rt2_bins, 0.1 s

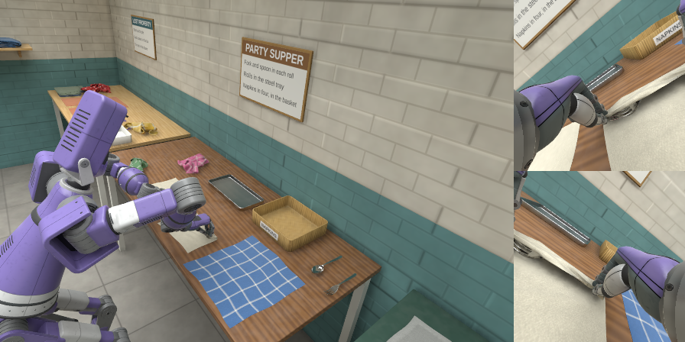R 550 -82 33, 42 1 -91, 91 0 42, 0, tips 14 38 126, 21 50 125, 4 48 126, -13 47 122. L 550 121 41, 41 0 -91, -91 0 -41, 0, tips 15 -37 126, 23 -48 125, 8 -48 126, -10 -43 56. Base. Camera -7 -1060 937, 57 68 -46, 79 -61 7

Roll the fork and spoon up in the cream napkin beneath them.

0 128 128 128 128 128 127 254 128 128 128 128 128 128 128 128 128 128 128 128 128 128 128 128 128 128 253 128 128 128 128 128 128 128 128 128 128 128 128 128 128 128
